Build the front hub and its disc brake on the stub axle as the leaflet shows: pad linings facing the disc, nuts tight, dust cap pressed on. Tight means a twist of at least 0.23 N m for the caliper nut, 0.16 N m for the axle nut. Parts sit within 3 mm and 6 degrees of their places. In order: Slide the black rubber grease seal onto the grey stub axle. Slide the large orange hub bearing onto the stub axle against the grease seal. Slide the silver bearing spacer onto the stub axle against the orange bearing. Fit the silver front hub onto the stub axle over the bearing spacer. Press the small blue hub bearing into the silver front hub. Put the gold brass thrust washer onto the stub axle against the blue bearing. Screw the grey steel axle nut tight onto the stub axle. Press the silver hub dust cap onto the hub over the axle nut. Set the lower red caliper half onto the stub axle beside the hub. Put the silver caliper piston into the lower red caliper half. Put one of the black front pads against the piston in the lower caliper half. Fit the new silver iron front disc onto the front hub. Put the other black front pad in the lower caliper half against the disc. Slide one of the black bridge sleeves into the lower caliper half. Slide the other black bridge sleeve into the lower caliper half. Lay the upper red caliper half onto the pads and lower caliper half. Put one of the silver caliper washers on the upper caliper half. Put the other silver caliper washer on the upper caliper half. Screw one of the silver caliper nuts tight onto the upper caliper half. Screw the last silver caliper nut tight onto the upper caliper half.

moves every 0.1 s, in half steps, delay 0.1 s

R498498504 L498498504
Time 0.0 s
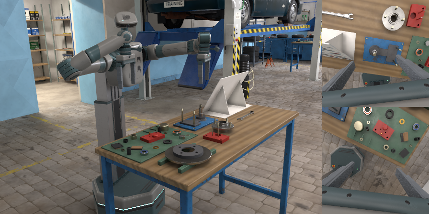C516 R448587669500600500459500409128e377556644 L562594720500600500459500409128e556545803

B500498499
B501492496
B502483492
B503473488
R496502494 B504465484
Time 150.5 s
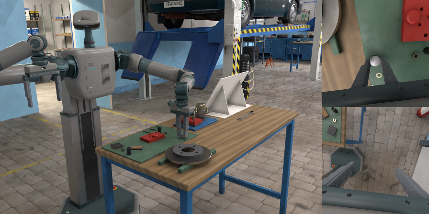C516 R365587582500600500434500425128e288555580 L523655645500600500425500566032e533588730

L500428508
L499410520
L498408558
L498418598e525454584
L502434634
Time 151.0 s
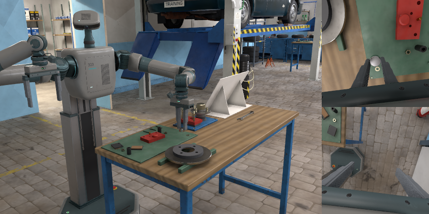C516 R365587582500600500433500425128e288555580 L523643647500600499425500566032e535582732

L511444653
L522452662
L534458660
L548460657
L561462652
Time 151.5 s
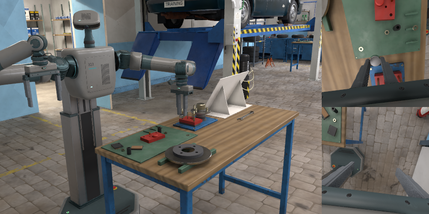C516 R365587582500600500433500425128e288555580 L526631678500600499425501566032e539574765

L573468647
L580480637502500500500
L571514611
L555548580
L531572544
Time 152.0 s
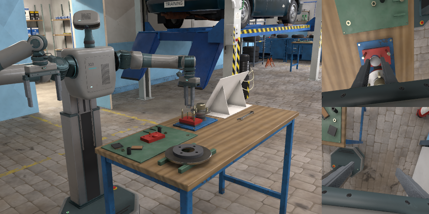C516 R365587582500600500433500425128e288555580 L539627702499600499425500566032e535570787

L515582521e491520517
L504574506
L500560504
L500538502
hold
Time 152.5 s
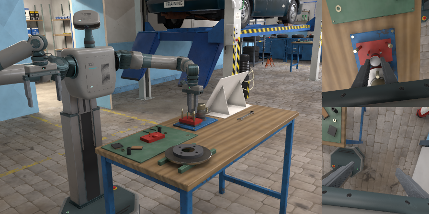C516 R365587582500600500433500425128e288555580 L543641707500600500425500566032e532574792

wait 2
L498498502
hold
L498500502
L500502504
L500506504
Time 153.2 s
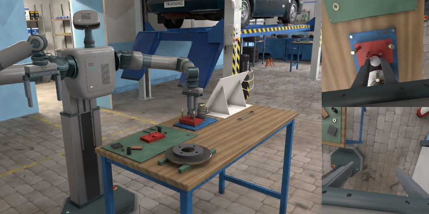C516 R365587582500600500433500425128e288555580 L543644708500600500425500566032e532575792

L500510502
L500512502
L498514502
L498514502
L498514502
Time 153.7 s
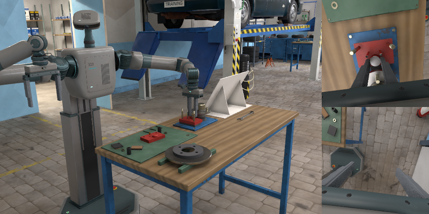C516 R365587582500600500433500425128e288555580 L543646708500600500425500566032e532575792

L498514502
L500512502
L500508502
hold
hold
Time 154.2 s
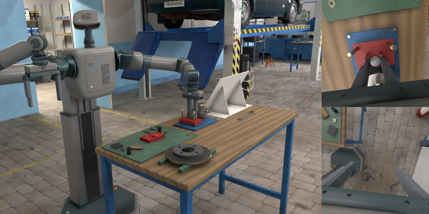C516 R365587582500600500433500425128e288555580 L543649708500600500425500566032e532576792

L498500502
hold
L498500502500500500514
L498500502500500500509
hold
hold
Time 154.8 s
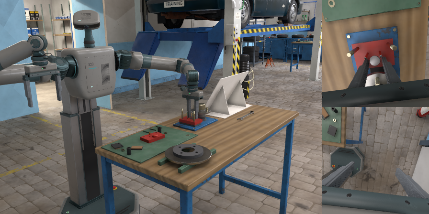C516 R365587582500600500433500425128e288555580 L543649708500600500425500566041e532577792

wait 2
L500480500
L500456500
L500422500
L496398498500498500500
L481386481500494500500
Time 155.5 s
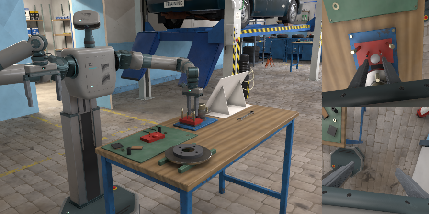C516 R365587582500600500433500425128e288555580 L543640708500600500425500566041e532574792

L459388457500488500500
L431414424500482500500e529480418
L408448396500478500529e533490388
L393482379500476500500e531508362
L386506373500476500500e525520353
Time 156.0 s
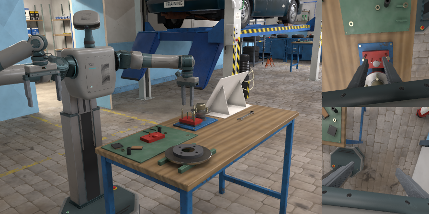C516 R365587582500600500433500425128e288555579 L533625695500600500419500558059e536570782

L384520373500474500500
L384526373500474502500
L384528373500474502500
L384528373500476502500
L386528373498476500500
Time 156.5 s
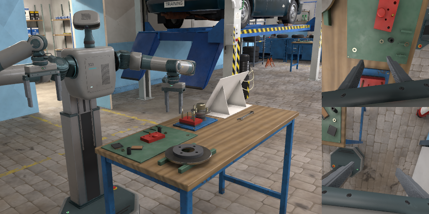C516 R365587582500600500434500425128e288555579 L511629670500600501410500543070e539575752

L386528373498474500500
L386530373498474500500
L386530373498474500500
L386528373498474500500e435522348
L387528375498476500500
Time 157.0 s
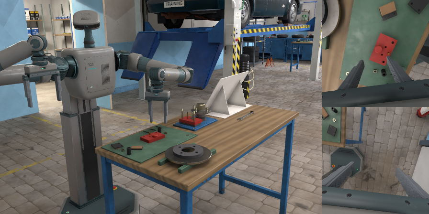C516 R365587582500600500433500425128e288555580 L488635644500600501404500527070e532581719

L393530383498476500500
L400530392496478500500
L414532407496480500500
L429532421496484502500
L448532441498488502500
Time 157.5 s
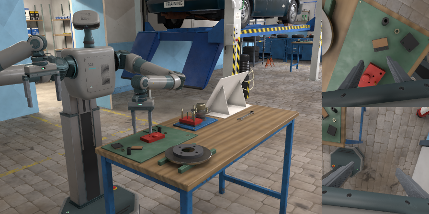C516 R365587582500600500433500425128e288555579 L468642622500600501401500512070e517585693

L462532460498490500500
L479524477498494500500
L489512491
hold
hold
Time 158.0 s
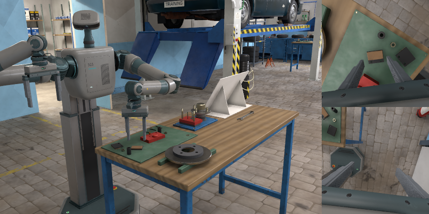C516 R365587582500600500434500425128e288556579 L462647615500600500400500506070e509589685

L500498502
hold
L500512502
L500534504
L500552504
L500554504
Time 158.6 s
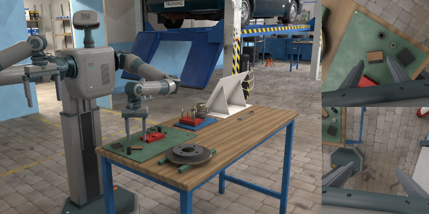C516 R365587582500600500433500425128e288555579 L462648615500600500400500506070e509590685

L500546502
L500534502
L500522504
hold
hold
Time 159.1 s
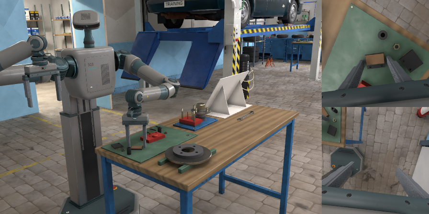C516 R365587582500600500433500425128e288555579 L462658615500600500400500506070e508595686

L500500502
L500500502500500500478
hold
L500498502
hold
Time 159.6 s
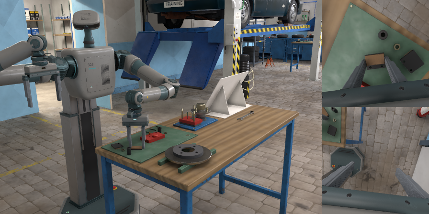C516 R365587582500600500433500425128e288555579 L462658615500600500400500506057e508595687

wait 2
L500478502
L502456504500498500500
L504426508500492500500e512458493
L513410519500482500500
L539412548500460500500e546448531
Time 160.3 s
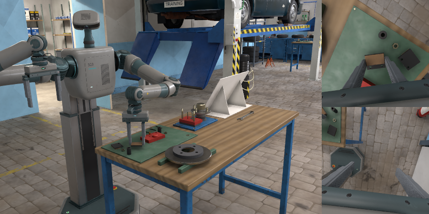C516 R365587582500600500433500425128e288556579 L463651615500600500400500504057e509592686

L567424580500436500500e572442567
L594442608500418500500e588454602
L605454623500410502500
L608462629502406502500e584462631
L608468631502404502500e578462641
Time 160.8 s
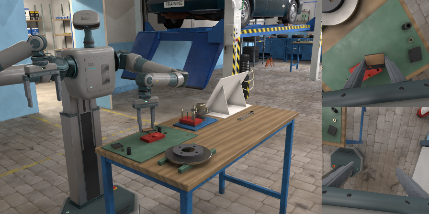C516 R365587582500600500434500425128e288556579 L477638631500600499408500460057e522583699

L608470631502404500500e569462646
L608470631502404500500e557476650
L610470631502404500500e547480653
L610470631502404500500e537482655
L610470629500404500500e527480656
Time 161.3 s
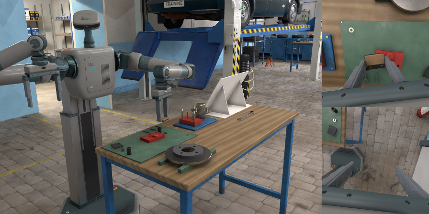C516 R365587582500600500433500425128e288555580 L499633656500600500452500412057e536577728

L610470629500404500500e518478661
L608470629500404500500
L610470631500404500500
L608472631500406500500
L608476627500406500500
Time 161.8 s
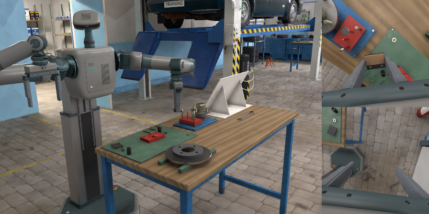C516 R365587582500600500433500425128e288555580 L520627681500600500516500401057e539573760

L601488620502412500500
L591504610502418500500
L573526589502432500500
L554544563500444498500
L530552538500464498500
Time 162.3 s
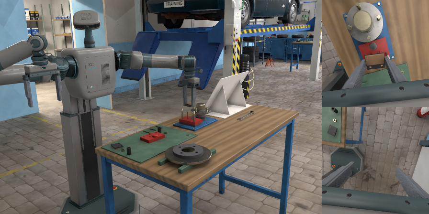C516 R365587582500600500433500425128e288555580 L539627702499600500566501425057e535570785

L515550519
L504534508
hold
hold
L498500502
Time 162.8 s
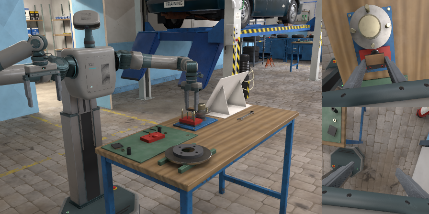C516 R365587582500600500433500425128e288555580 L542635706500600500575500434057e533573790

hold
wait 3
L498498500e502494496
hold
hold
hold
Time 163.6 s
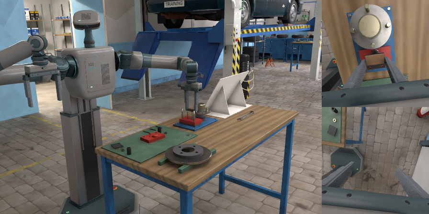C516 R365587582500600500433500425128e288555580 L541635706500600500575500433057e533572790

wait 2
L498500500
L498504500500498500500
L498508500
L498512502
L498514502
L498514502
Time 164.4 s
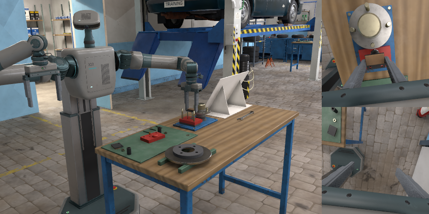C516 R365587582500600500433500425128e288555580 L541637705500600500575500434057e533573790

L498514502
L498512502
L500512502
L500514502
L500514502
